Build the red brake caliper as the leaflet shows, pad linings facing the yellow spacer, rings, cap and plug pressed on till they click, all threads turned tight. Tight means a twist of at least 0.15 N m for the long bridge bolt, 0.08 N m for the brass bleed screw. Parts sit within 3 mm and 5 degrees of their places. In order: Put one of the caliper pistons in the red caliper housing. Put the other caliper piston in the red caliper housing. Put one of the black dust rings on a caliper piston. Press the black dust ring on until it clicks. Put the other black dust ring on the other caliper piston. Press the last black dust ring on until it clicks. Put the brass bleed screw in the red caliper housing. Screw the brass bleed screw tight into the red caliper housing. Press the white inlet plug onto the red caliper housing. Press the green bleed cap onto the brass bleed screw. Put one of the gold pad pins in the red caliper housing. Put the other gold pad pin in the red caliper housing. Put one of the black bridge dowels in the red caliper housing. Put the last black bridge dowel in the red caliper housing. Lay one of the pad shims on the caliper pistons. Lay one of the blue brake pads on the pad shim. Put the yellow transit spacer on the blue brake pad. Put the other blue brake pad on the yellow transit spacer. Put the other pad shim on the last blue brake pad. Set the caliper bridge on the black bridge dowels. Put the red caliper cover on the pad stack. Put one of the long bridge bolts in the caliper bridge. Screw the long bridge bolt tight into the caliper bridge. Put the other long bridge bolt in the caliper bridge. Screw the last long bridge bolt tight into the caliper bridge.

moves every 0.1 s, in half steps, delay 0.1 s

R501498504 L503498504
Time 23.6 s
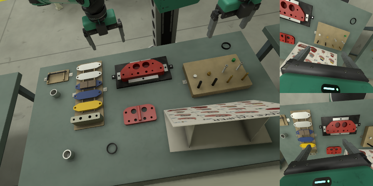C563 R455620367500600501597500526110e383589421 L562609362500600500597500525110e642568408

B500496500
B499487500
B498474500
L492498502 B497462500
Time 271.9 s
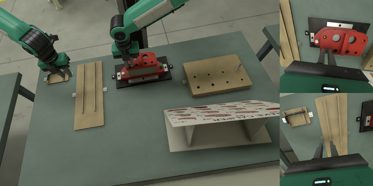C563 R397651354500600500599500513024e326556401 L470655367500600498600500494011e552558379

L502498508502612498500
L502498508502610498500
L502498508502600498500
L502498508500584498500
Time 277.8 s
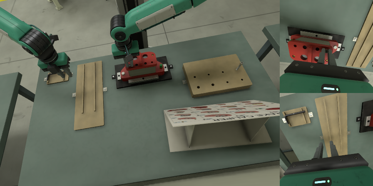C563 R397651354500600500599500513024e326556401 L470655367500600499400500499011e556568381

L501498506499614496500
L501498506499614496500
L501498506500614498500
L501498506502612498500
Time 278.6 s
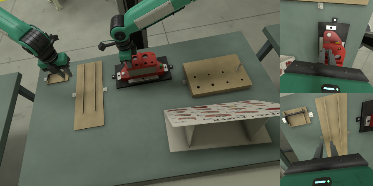C563 R397651354500600500599500513024e326556401 L470655367500600498519502598011e553561379

L499498506502614498500
L499498506502614498500
L500498508502614498500
L500498508502614498500
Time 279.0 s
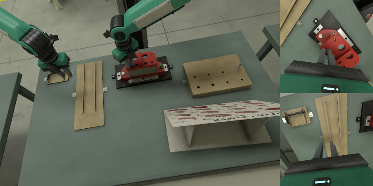C563 R397651354500600500599500513024e326556401 L470655367500600498580501560011e552560379

L500498508502614498500
L500498508502614498500e489490498
L502498508502610498500
L502498508500594498500
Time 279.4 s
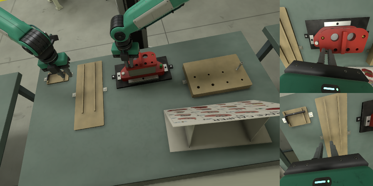C563 R396651354500600500599499513024e326556401 L470656367500600498596499471011e551557379

L502498508500572500500
L501498506502544500500
hold
hold
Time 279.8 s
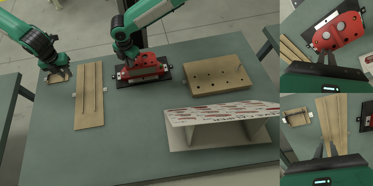C563 R397651354500600500599500513024e326556401 L470656367500600499581499441012e551557379

hold
L499498504500502500511
hold
hold
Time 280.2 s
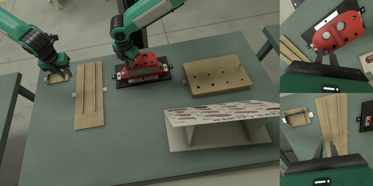C563 R397651354500600500599500513024e326556401 L469655367500600499580499441023e551557379

hold
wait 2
L502486502
L509472502498498500500
L533466501498494500500
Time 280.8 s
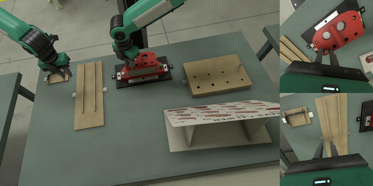C563 R397651354500600500599500513024e326556401 L470655367500600499580499440023e551556379

L560466502500490500504
L586472501502486500500
L602478500500484500500
L608484501500482502500e590476533
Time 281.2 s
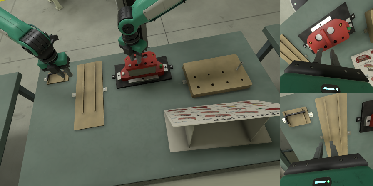C563 R396651354501600500599499513024e326556401 L481648367500600498584499446027e563550381

L606488501500482500500
L606492501502482500500
L606494501502482500500
L608496500500482500500
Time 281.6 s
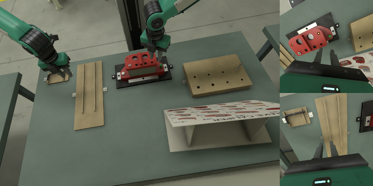C563 R397651354500600500599499513024e326556401 L504645367499600499591500458027e582546390

L608498500500482500500e572488551
L608498500500482500500
L608500500502482498500
L606502501502482498500
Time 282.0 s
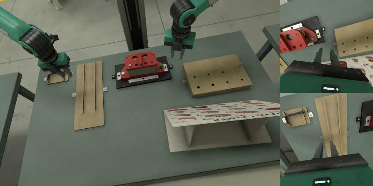C563 R397651354500600500599499513024e326556401 L527645366499600499596500471027e600543402

L608504501500482500500
L608504500500482500500e563516569
L606506501500482500500e557526568
L606508501500482498500e550522565
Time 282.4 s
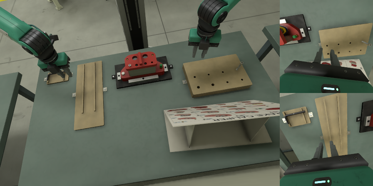C563 R397651354500600500599499513024e326557401 L553646366499600499599501485027e617546420

L606510501500482498500e538512556
L606512501502482500500
L604514501502482500500
L604516501500482498500e526522548
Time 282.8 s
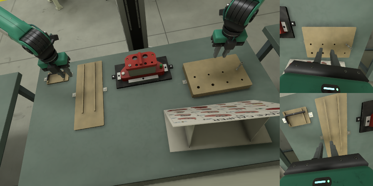C563 R397651354500600500599500513024e326556401 L573648365499600500600501497027e624548430

L602520502500482498500e524532546
L588524503500484500500
L570528502500488500500
L543526501
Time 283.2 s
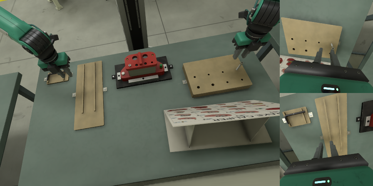C563 R397651354500600500599500513024e326556401 L594653365499600500599501510027e629554440

L520518500500498498500
L506508501
L500502502
hold
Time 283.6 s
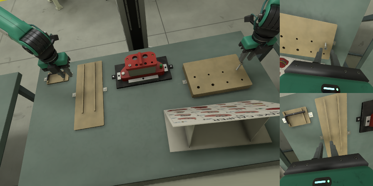C563 R397651354500600500599500513024e326556401 L600657365500600500599500513027e629556440

hold
hold
hold
L498498500
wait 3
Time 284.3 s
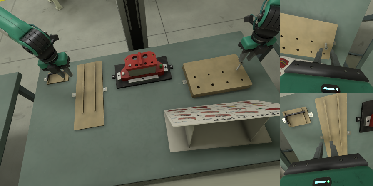C563 R397651354500600500599500513024e326556401 L600657365500600500599500513027e629556440

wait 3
L498506502498498500500
L498512502
L498520502
L500524500
L500522500
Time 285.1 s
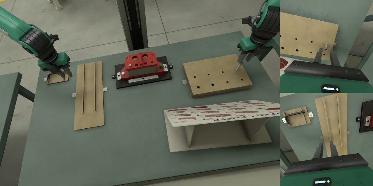C563 R397651354500600500599500513024e326556401 L600661365500600500599500514027e628558439

L500512502
L498504502
hold
L500498502500500502500
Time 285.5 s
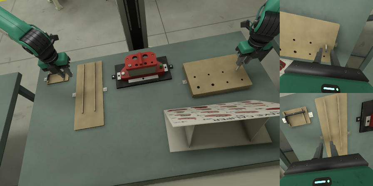C563 R397651354500600500599500513024e326556401 L600664364500600499599500514027e628559438

L500498502500500502473
hold
hold
hold
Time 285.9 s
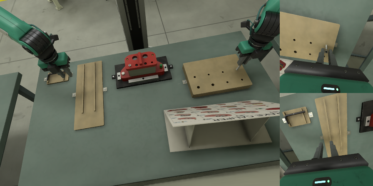C563 R397651354500600500599500513024e326556401 L600663364499600500599501514012e628559439

hold
hold
L500484502
L500468502
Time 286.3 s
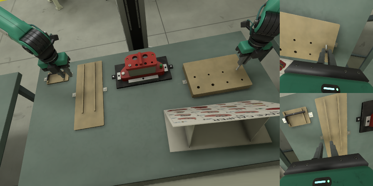C563 R397651354500600500599500513024e326556401 L600663364499600500599501514011e628559439

L500450502
L494440501500494500500
L476444503500474500500e500474502
L458456504500452500500e496476493
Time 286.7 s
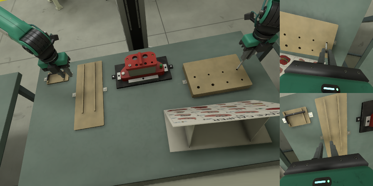C563 R397651354500600500599500513024e326556401 L598651365499600499597501522011e629554442

L442464504500434500500e493482483
L431468504500424500500e489486476
L429472504500422500500
L430474506500420500500
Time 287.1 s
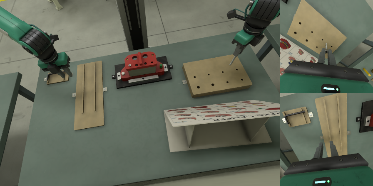C563 R397651354500600500599500513024e326557401 L584645365500600499572500569011e628550438

R500498502 L430476506500418500500
L432480506500418500500
L429482504500418502500e480492461
L429482504500420502500e478488460
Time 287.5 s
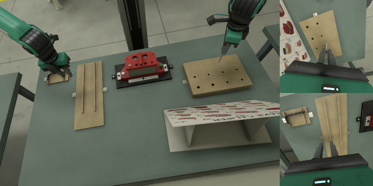C563 R397651354500600500599500513024e326557401 L571641366501600500527500596011e626549433

L428482506500418500500
L430482506500418500500
L432482506498420500500
L430484506498418500500
